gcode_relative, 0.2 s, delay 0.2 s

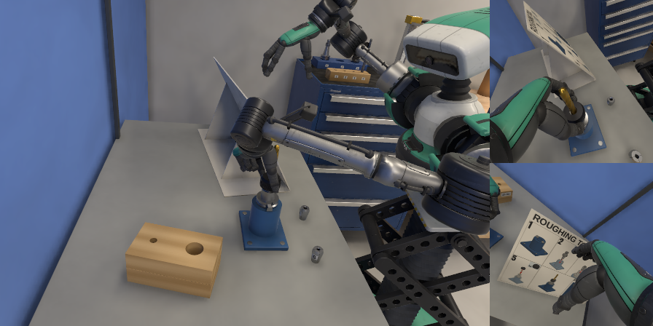R 495 -48 1150, 0 0 -100, 98 21 0, 96, tips 15 -12 123, 21 106 124, 4 106 125, -13 107 122, -28 104 102. L 513 253 997, -37 -10 -93, -32 95 2, 42, tips 16 -16 125, 25 -72 125, 6 -75 126, -10 -43 56, -22 -42 51. Base. Camera 552 892 1392, 3 -87 -50, -99 -9 11

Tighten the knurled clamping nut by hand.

T2 G91 G1 X0.7 Y0.3 Z-0.1 A0.1 B-0.3 C21.6 S46.0
T2 M100 (thumb) -0.6 -1.4 -0.5
T2 M100 (index) -0.5 -1.6 0.0
T2 M100 (ring) 0.5 1.1 2.9
T2 M100 (little) -0.6 0.3 2.2
